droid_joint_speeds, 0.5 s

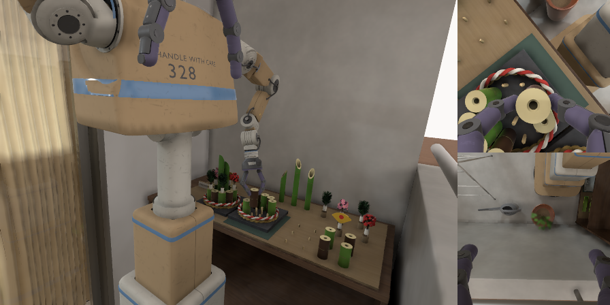R joints 141 33 -110 113 -84 42 75, 324 -249 596, 0 0 -100, 0 100 0, 126, tips 0 -74 146, 0 74 147. L joints -31 80 -69 113 27 -19 128, 53 409 155, 27 -16 -95, -57 -82 -3, 29, tips 0 23 146, 0 -23 146. Torso joints 734. Base. Camera 533 -480 560, -56 80 -23, 81 59 5

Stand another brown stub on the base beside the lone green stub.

[-0.01, 0.00, 0.00, 0.00, 0.00, -0.01, 0.00, 0.00, 0.000, 0.000, 0.000, 0.000, 0.000, 0.000, 0.22, -0.28, -0.15, -0.41, -0.09, 0.12, 0.04, 0.88, 0.000, 0.000, 0.000, 0.000, 0.000, 0.000, 0.002, 0.000, 0.000, 0.000]
